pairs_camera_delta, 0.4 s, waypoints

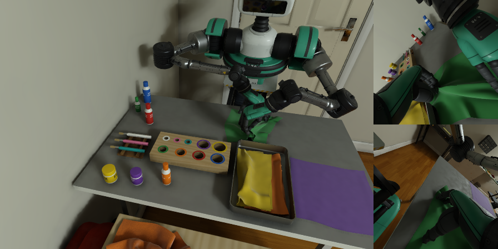R 305 -49 1071, -1 79 61, 96 19 -23, 96, tips 15 -12 123, 21 104 124, 5 110 124, -12 104 122, -28 103 103. L 251 15 927, -1 79 61, 96 19 -23, 0, tips 12 -48 121, 20 -55 126, 4 -57 126, -13 -49 121, -28 -51 110. Base. Camera 630, 1 -79 -61

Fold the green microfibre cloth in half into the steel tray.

R: position x=+2 y=+2 z=+1 rotation rx=+0.3 ry=-0.3 rz=+0.4 grip=-6 thumb thumb_x=+0 thumb_y=+8 thumb_z=+2 index index_x=+0 index_y=-8 index_z=+2 middle middle_x=+0 middle_y=-7 middle_z=+2 ring ring_x=+0 ring_y=-7 ring_z=+0 little little_x=+0 little_y=-5 little_z=+3 | L: position x=+0 y=+1 z=+0 rotation rx=+0.1 ry=+0.0 rz=+0.0 thumb thumb_x=+7 thumb_y=-27 thumb_z=-16 index index_x=-1 index_y=+21 index_z=-10 middle middle_x=+1 middle_y=+12 middle_z=-6 ring ring_x=+0 ring_y=+0 ring_z=+0 little little_x=+0 little_y=+0 little_z=+0 | base forward=+0 left=+0 turn_left=+0.0
